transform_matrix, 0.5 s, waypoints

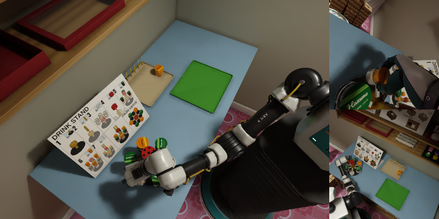R 629 -274 923, -7 -27 -96, 100 -4 -6, 45, tips 15 14 124, 24 74 126, 6 74 125, -10 43 56, -22 41 51. Base. Camera 625 -57 1745, -27 -46 -84, -87 49 0
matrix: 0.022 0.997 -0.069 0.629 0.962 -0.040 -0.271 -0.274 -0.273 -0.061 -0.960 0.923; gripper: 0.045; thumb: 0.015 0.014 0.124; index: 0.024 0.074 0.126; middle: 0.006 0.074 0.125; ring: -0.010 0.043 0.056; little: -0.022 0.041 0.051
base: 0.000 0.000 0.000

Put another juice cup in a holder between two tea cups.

matrix: 0.021 0.997 -0.072 0.629 0.962 -0.040 -0.271 -0.274 -0.273 -0.064 -0.960 0.923; gripper: 0.032; thumb: 0.016 0.029 0.122; index: 0.023 0.067 0.124; middle: 0.006 0.067 0.123; little: -0.021 0.041 0.051
